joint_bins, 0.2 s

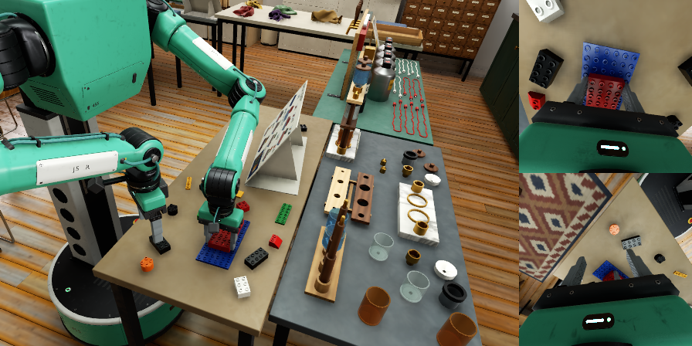R joints 92 58 -113 130 76 -74 16, 416 -250 896, 0 -1 -100, -85 53 0, 77. L joints 63 3 -94 77 -116 79 -6, 524 -104 748, 0 -1 -100, -99 -11 0, 62. Torso joints 659. Base. Camera 824 -685 1475, -27 76 -59, 92 38 8

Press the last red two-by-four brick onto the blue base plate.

128 128 128 127 128 128 127 179 126 127 127 124 127 126 126 123 128 128 128 128
